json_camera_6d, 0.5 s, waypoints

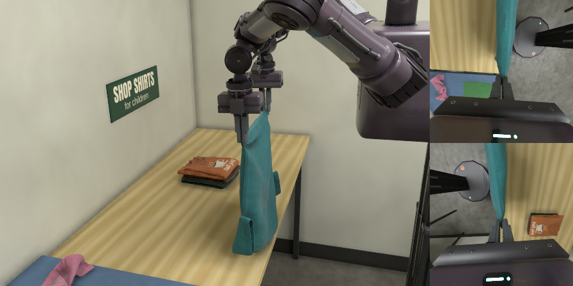R 168 -115 1359, 8 94 34, -95 -4 32, 5. L 73 -14 1093, 7 94 33, 94 4 -33, 3. Base. Camera 1539, -4 -94 -35
{"right": {"position": [0.168, -0.115, 1.359], "rotation": [-0.309, 0.345, -0.886, -0.948, -0.036, 0.317], "gripper": 0.005}, "left": {"position": [0.073, -0.014, 1.093], "rotation": [0.323, -0.338, 0.884, 0.944, 0.044, -0.328], "gripper": 0.003}, "base": [0.000, 0.000, 0.000]}

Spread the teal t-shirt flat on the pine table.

{"right": {"position": [0.137, -0.091, 1.379], "rotation": [-0.310, 0.345, -0.886, -0.946, -0.017, 0.324], "gripper": 0.007}, "left": {"position": [0.042, 0.009, 1.113], "rotation": [0.316, -0.337, 0.887, 0.944, 0.020, -0.329], "gripper": 0.000}, "base": [0.000, 0.000, 0.000]}
